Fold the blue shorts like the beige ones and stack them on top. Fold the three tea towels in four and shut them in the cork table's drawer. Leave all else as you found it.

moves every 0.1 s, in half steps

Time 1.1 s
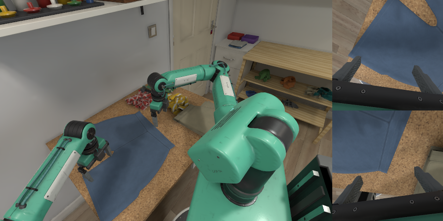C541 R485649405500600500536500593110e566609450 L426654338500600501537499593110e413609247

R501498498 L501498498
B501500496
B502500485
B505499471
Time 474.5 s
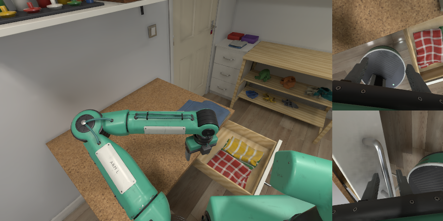C541 R634718356436569533553571454035e725635278 L526652348497600509595500532079e436595340

hold
R501498498500502500487
hold
hold
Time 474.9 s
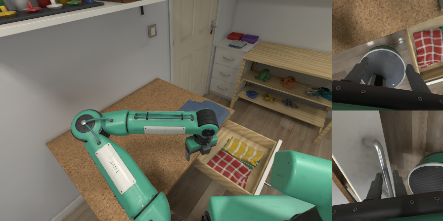C541 R634718356436569533553571453022e725635278 L526652348497600509595500532079e436595340

hold
R498498499500500500489
hold
hold
hold
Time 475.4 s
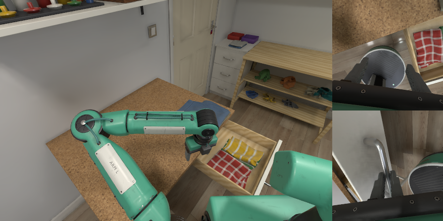C541 R634718357436569533553571454012e725635278 L526652348497600509595500532079e436595340

R501502496498500499494
R501502496498500499494
R501502496498500499494
hold
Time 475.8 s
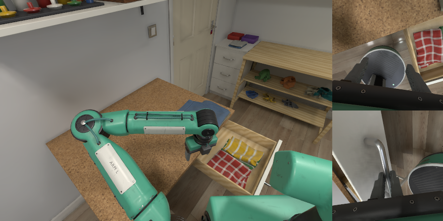C541 R634718357436569533553571454012e725635278 L526652348497600509595500532079e436595340

hold
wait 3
R495502503
R488502507
R479502515
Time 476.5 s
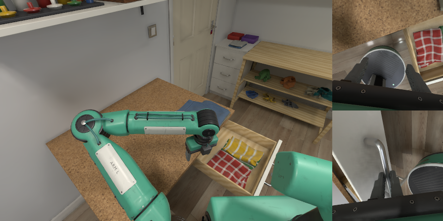C541 R633718357436570533554571454012e725636278 L527652347497600509595500532079e436595340

R474500522
R469502525
R466502528
R463502532
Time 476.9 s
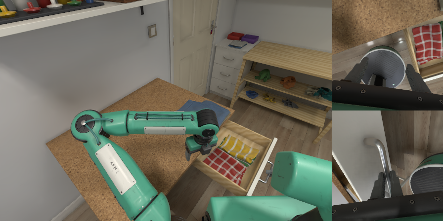C541 R628718362436570533554570454012e724639284 L527652347497600509595500532079e436595340

R460502533e490520553
R457502536
R452502539
R450502541
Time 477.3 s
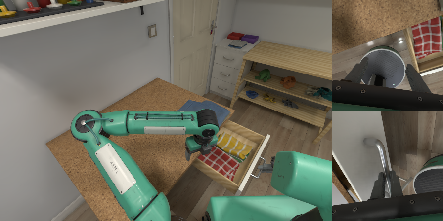C541 R620718369436570533554570454012e722643294 L527652347497600509595500532079e436595340

R449502543
R449502544
R447502546
R446502548
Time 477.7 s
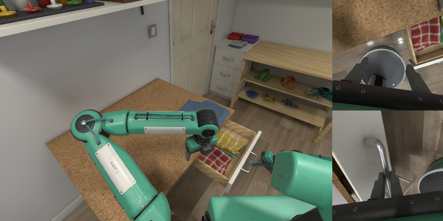C541 R610718377436570532554570454012e718648306 L527652347497600509595500532079e436595340

R444502547
R446502548
R446502548
R446502548
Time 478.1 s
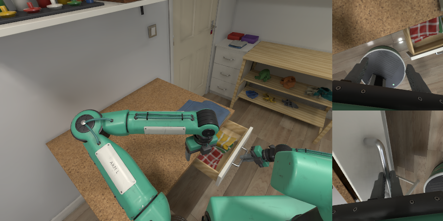C541 R600718386436570532554570454012e711653318 L526652347497600509595500532079e436595340

R446502548e461516560
R448502546
R451502543
R454502542
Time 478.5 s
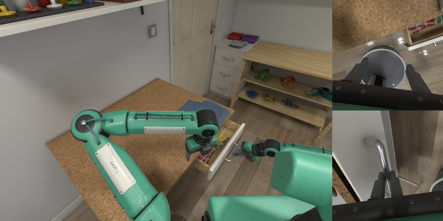C541 R591718394436570532554570454012e704656328 L526652347497600509595500532079e436595340

R456502540
R459502539
R462502535
R465502532
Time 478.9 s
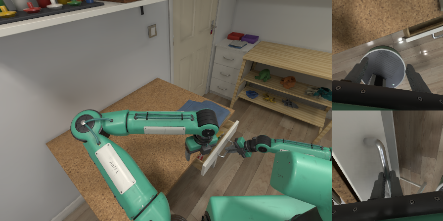C541 R584718400436570532554570454012e697659336 L526652347497600509595500532079e436595340

R467502531
R470502529
R472502528
R472502528
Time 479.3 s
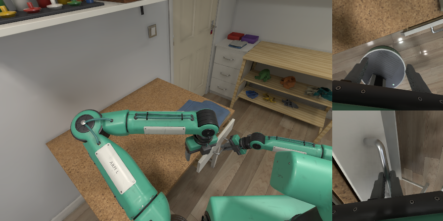C541 R578718405436570532554570454012e692660340 L526652347497600509595500532079e436595340

R473502526
R474502526
R477502523e476502521
R483502518
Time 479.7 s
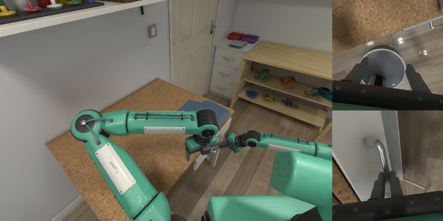C541 R573718409436570532554571454012e688661344 L526652347497600509595500532079e436595340

hold
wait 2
R494502509
R488502513500502500500
R485502517
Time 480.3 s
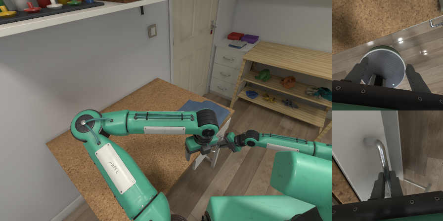C541 R573718409436570532554571454012e687660346 L526652347497600509595500532079e436595340

R485502517
R488502515
R488502513
R491502512
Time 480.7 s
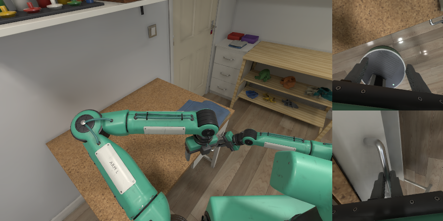C541 R571718411436570532554570454012e685661347 L526652347497600509595500532079e436595340

hold
hold
R494502509501502502510
R496502507501504502522
R498502506
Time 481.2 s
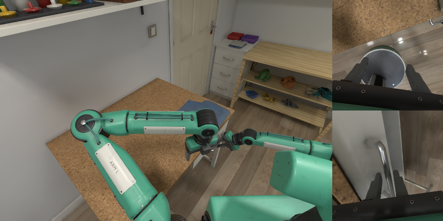C541 R570718412436570532553571453033e684661347 L526652348497600509595500533079e436595340

R504496493
R518482486
R527472482
R537460479
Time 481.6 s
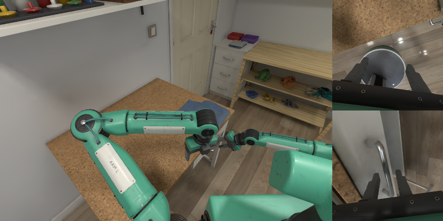C541 R573715411436569533553571453034e688660345 L526652348497600509595500532079e436595340

R542452474501498498513 L500498500500500500504
R545450472499498498500e540462475 L502498499500502500500
R543450472495500495522 L507498498500504500503
R543448472493500494500 L515496500500504500500
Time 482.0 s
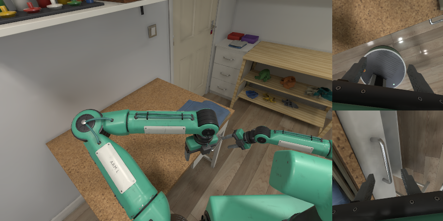C541 R582707406437570532554570453056e696652339 L527652348497600509595500532086e436595340

R543446472495500495511 L522494502500504500504
R543444472495500495500 L531494502500504500500
R543442470493500494511 L535492501500504500503
R543438470493500494500 L541490502500504500500
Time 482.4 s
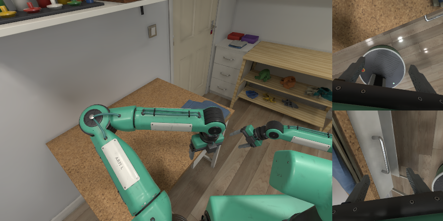C541 R592693399441575529557565449079e703645333 L533651348497600508596500528093e442593344

R544436468495500495510 L547490504500504500503
R546432469495500495500e528460466 L552490506500504500500
R546430467495498495511 L559488505500504500504
R547426465496498493500 L563488506500504500500
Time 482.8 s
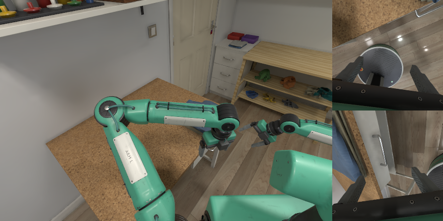C541 R602679393444578526560561447100e710637324 L544648350497600508597501525100e454590350

R544430466496500493500 L561488506
R526454478 L537492501501502498500
R506482493498500499500 L511496499
hold
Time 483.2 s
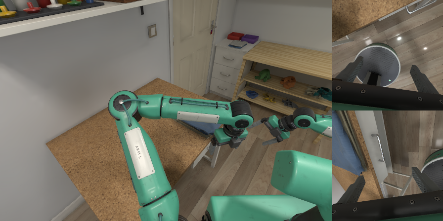C541 R609669388446580525561558446100e713634319 L553647351498600508597500524100e462588354

hold
hold
hold
R501498498
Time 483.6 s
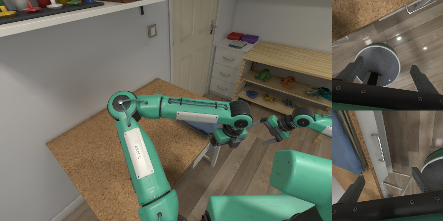C541 R609669389446580524561558446100e713634319 L553647351498600508597500524100e462588354

hold
hold
hold
hold
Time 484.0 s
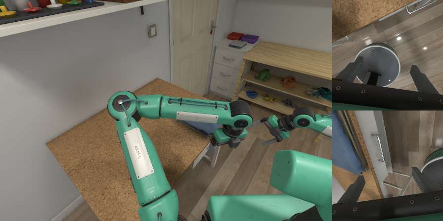C541 R609669389446580524561558446100e713634319 L553647351498600508597500524100e462588354

hold
hold
hold
hold
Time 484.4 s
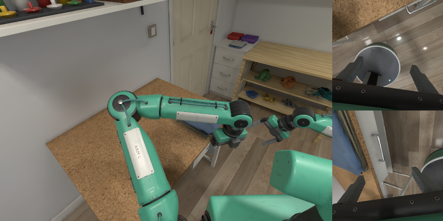C541 R609669389446580524561558446100e713634319 L553647351498600508597500524100e462588354

done
